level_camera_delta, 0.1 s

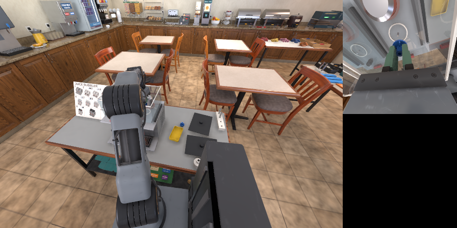R -174 473 626, 5 99 9, 91 -1 -41, 14. Base. Head -83 43. Camera 1529, 0 68 73, 100 0 0

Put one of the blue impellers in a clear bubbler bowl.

R499533508500495501486 B500500500
